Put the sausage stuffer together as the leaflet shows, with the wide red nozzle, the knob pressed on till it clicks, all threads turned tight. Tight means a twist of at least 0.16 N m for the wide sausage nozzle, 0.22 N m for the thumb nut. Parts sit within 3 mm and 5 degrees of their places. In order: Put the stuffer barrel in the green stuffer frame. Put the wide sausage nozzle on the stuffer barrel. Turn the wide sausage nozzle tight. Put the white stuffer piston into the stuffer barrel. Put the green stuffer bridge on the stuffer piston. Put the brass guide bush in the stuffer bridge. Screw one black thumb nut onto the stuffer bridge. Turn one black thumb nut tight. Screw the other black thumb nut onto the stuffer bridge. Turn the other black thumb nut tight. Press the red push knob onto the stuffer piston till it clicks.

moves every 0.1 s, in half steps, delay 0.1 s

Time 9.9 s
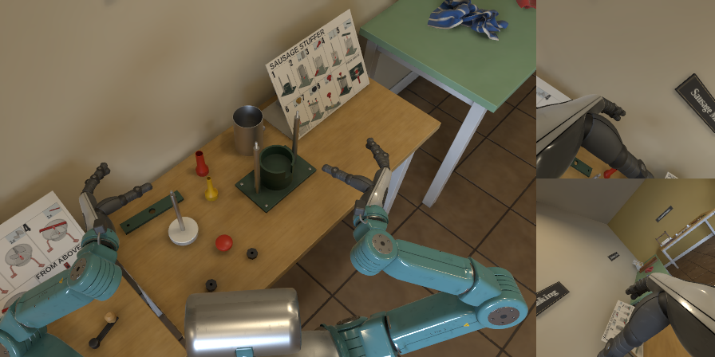C555 R542691398445508583583499555096t515488623i521606624m504606625e611718331 L426691384550511586586486451096t515512623i521394624m504394625e373732316

hold
R500496498 L500496498
R501488496e501484486 L501486496e508498512
R501474494e502468476 L501474494e513494517
R503462494502500500500e501454472 L503462494502500500500e515484515
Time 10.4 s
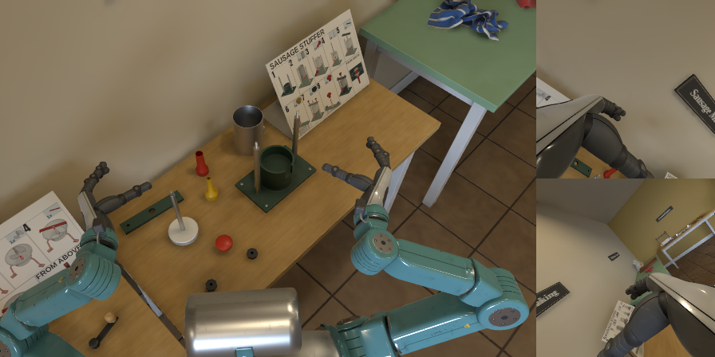C555 R543688397445508583583499555096t515488623i521606624m504606625e611715329 L426688383550511586586486451096t515512623i521394624m504394625e375731318

R503456496e501446474 L503454496e519476510
R500448498e497438471 L502446500e521468510
R500444498e495438473 L500446500e521466506
R500450498e496444477 L500452500e518468503
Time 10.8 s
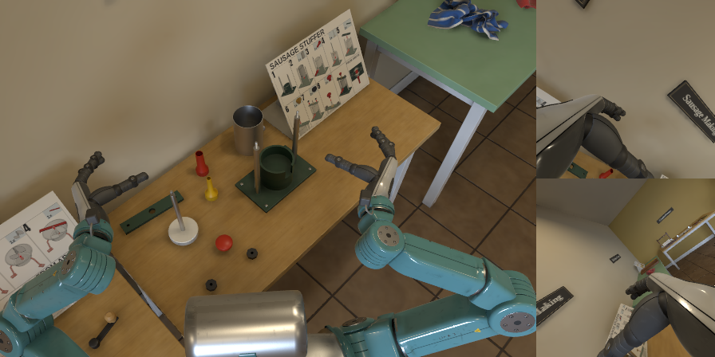C555 R543677396445507583583499555096t515488623i521606624m504606625e611703323 L427677382550510586586487451096t515512623i521394624m504394625e379725320

R500458500e499448482 L500456500e514470501
R500460500e499448484 L500460500e513470498
R500458500e499446484 L500460500e511470496
R500456500e499446484 L500458500e513468496
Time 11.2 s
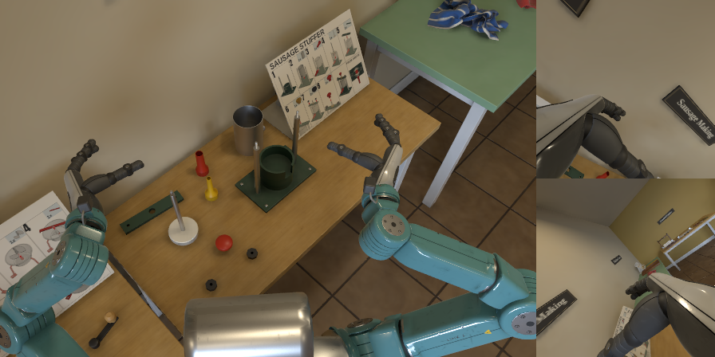C555 R543669396445507583583499555096t515488623i521606624m504606625e610692319 L427669382550510586586487451096t515512623i521394624m504394625e382718320

R500456500e497446483 L500454500e514466499
R500460500e499448486 L500458500e513468498
R500460502e499448486 L500460502e513470498
R500458502e497448485 L500458502e514470499
